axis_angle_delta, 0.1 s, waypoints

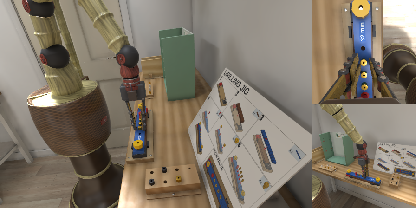R 497 -167 70, 1 -8 -100, -96 -29 1, 25. Base. Camera 777 -727 488, -29 83 -47, 96 26 -12

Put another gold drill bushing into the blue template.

position: 0.1 0.0 1.2; rotation: 0.87 0.49 0.05 0.4; gripper: 2.6
base: 0.0 0.0 0.0
